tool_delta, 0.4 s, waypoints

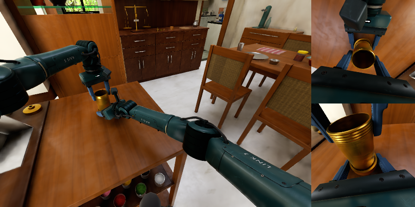R -257 427 512, -71 44 54, 60 -1 80, 76. L -260 341 515, 0 100 0, -71 0 -71, 62. Base. Camera 443, 0 61 79, 100 0 0

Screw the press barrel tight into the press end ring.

R500500500500500501490 L502500503501500584490 B500500500
